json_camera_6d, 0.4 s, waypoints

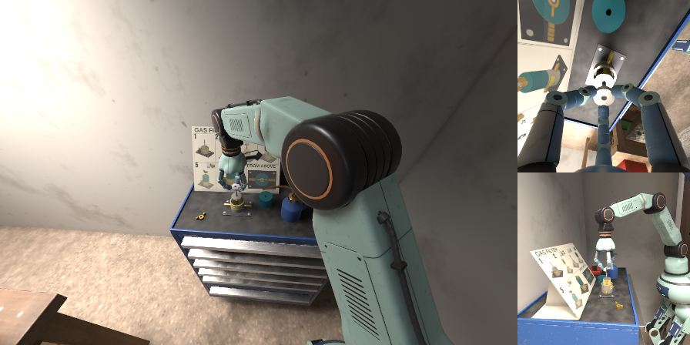R -87 48 643, -1 76 65, -21 63 -74, 26, tips 0 -20 146, 18 10 146, -19 11 146. Base. Camera 589, 0 -76 -65
{"arm": {"position": [-0.087, 0.048, 0.643], "rotation": [0.977, 0.144, -0.159, -0.214, 0.632, -0.744], "gripper": 0.026, "thumb": [0.000, -0.020, 0.146], "index": [0.018, 0.010, 0.146], "middle": [-0.019, 0.011, 0.146]}, "base": [0.000, 0.000, 0.000]}

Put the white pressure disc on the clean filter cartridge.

{"arm": {"position": [-0.087, 0.056, 0.650], "rotation": [0.977, 0.144, -0.159, -0.214, 0.632, -0.744], "gripper": 0.011, "thumb": [0.000, -0.012, 0.143], "index": [0.008, 0.004, 0.141], "middle": [-0.009, 0.005, 0.142]}, "base": [0.000, 0.000, 0.000]}
